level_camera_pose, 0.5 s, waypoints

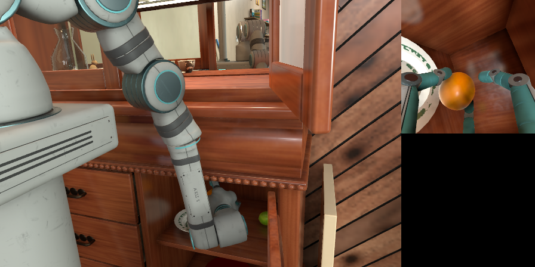R 18 492 958, -12 12 98, 81 -57 17, 69, tips 0 -47 179, 29 17 175, -44 28 179. Camera 603, -2 27 96, 100 6 0
R504623489488512598581443517069t500500500i500500500m500500500

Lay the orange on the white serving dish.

R490624485494532595562427528054t500510497i501500500m510487496
